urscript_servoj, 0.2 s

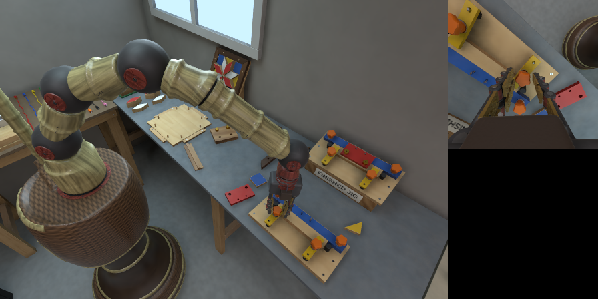R joints 56 35 25 67 0 52 87, 428 -583 87, 1 0 -100, -60 80 -1, 39. Torso joints 249. Base. Camera -9 -743 820, 51 48 -71, 68 -74 -1
servoj([0.9752, 0.6181, 0.4371, 1.1680, 0.0078, 0.9083, 1.5179])
rq_move(180)
set_torso([0.249])
set_base([0.000, 0.000, 0.0000])

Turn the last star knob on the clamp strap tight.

servoj([0.9736, 0.6144, 0.4394, 1.1718, 0.0023, 0.9035, 1.0518])
set_base([0.000, 0.000, 0.0001])
